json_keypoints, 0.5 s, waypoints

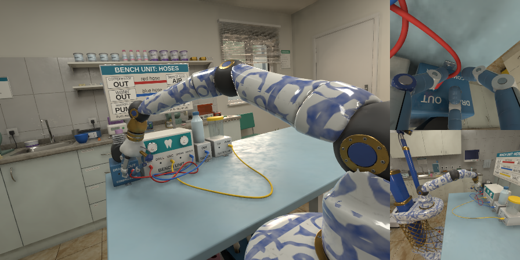R 693 259 61, 34 25 -91, 1 96 27, 23, tips 0 -19 146, 17 10 146, -17 10 147. Base. Camera -28 306 299, 89 -43 -16, -45 -88 -12
{"arm": {"points": [652.4, 229.1, 170.0, 692.6, 238.5, 55.3, 692.8, 279.6, 66.8], "thumb": [0.0, -19.2, 146.4], "index": [16.9, 9.5, 146.5], "middle": [-16.8, 9.7, 146.5]}, "base": [0.0, 0.0, 0.000]}

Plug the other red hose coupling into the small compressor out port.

{"arm": {"points": [622.6, 227.6, 204.7, 664.2, 230.7, 88.7, 664.1, 284.9, 103.8], "thumb": [0.0, -28.6, 146.3], "index": [23.9, 13.5, 146.5], "middle": [-23.8, 13.7, 146.5]}, "base": [0.6, 0.0, -0.001]}
